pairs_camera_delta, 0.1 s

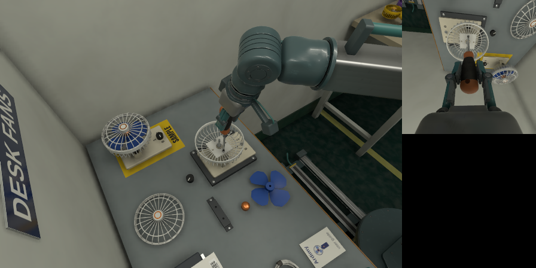R 67 -35 592, -13 40 91, -78 53 -34, 32. Base. Camera 1518, -4 -57 -82

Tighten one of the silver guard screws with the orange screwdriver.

position x=-4 y=+3 z=+2 rotation rx=+1.5 ry=+21.5 rz=+30.7 grip=-32 | base forward=+0 left=+0 turn_left=+0.0
